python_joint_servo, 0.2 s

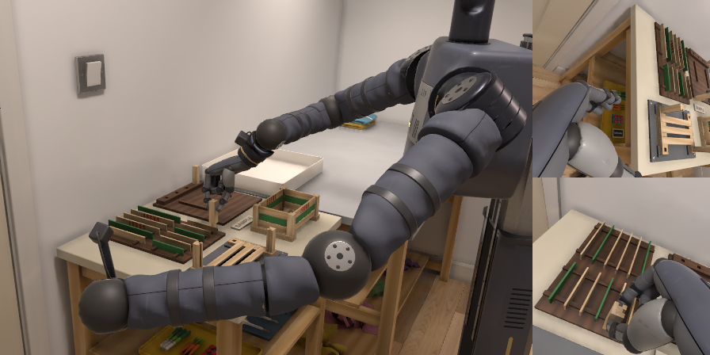R joints 53 41 -74 111 23 -74 100, 553 -115 102, 13 32 -94, 93 -38 0, 4, tips 15 32 124, 16 58 125, 7 45 63, -10 42 56, -22 42 51. L joints 45 36 -27 42 103 -91 7, 567 279 112, -50 -83 -26, -81 33 49, 96, tips 15 12 123, 21 -106 124, 4 -106 125, -13 -107 122, -28 -104 102. Torso joints 684. Camera 314 1068 609, 9 -94 -34, -99 -11 4
right.servo_j([0.924, 0.713, -1.283, 1.944, 0.401, -1.295, 1.748])
right.gripper.move(0.004)
right.move_thumb(0.015, 0.032, 0.124)
right.move_index(0.016, 0.058, 0.125)
right.move_middle(0.007, 0.045, 0.063)
right.move_ring(-0.010, 0.042, 0.056)
right.move_little(-0.022, 0.042, 0.051)
left.servo_j([0.789, 0.623, -0.468, 0.733, 1.805, -1.583, 0.120])
left.gripper.move(0.096)
left.move_thumb(0.015, 0.012, 0.123)
left.move_index(0.021, -0.106, 0.124)
left.move_middle(0.004, -0.106, 0.125)
left.move_ring(-0.013, -0.107, 0.122)
left.move_little(-0.028, -0.104, 0.102)
torso.move(0.684)

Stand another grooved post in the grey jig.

right.servo_j([0.910, 0.588, -1.317, 1.970, 0.331, -1.421, 1.821])
right.gripper.move(0.000)
right.move_thumb(0.016, 0.042, 0.121)
right.move_index(0.017, 0.049, 0.122)
right.move_ring(-0.011, 0.042, 0.057)
right.move_little(-0.021, 0.042, 0.051)
